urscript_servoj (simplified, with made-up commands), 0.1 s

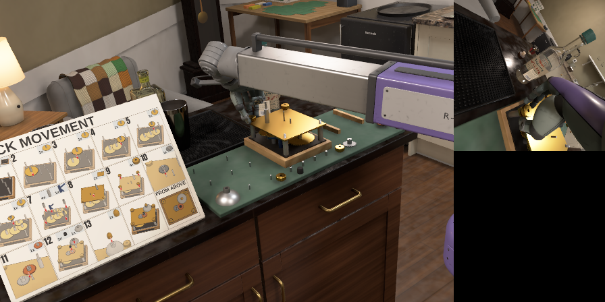R joints -36 93 295 -39 -91 67, 748 375 101, -12 -17 -98, 81 -59 0, 28, tips 15 26 121, 23 69 123, 6 68 122, -8 31 73, -17 30 63. Torso joints 710. Base. Camera -412 626 599, 88 -13 -45, -21 -97 -12
servoj([-0.6368, 1.6249, 0.295, -0.6756, -1.5881, 1.1708])
rq_move(180)
set_thumb([0.015, 0.026, 0.121])
set_index([0.023, 0.069, 0.123])
set_middle([0.006, 0.068, 0.122])
set_ring([-0.008, 0.031, 0.073])
set_little([-0.017, 0.030, 0.063])
set_torso([0.710])
set_base([0.000, 0.000, 0.0000])

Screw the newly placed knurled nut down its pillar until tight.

servoj([-0.6162, 1.6290, 0.247, -0.6019, -1.3177, 0.7947])
rq_move(175)
set_thumb([0.015, 0.026, 0.122])
set_index([0.023, 0.070, 0.123])
set_middle([0.006, 0.070, 0.123])
set_ring([-0.008, 0.032, 0.076])
set_little([-0.017, 0.030, 0.067])
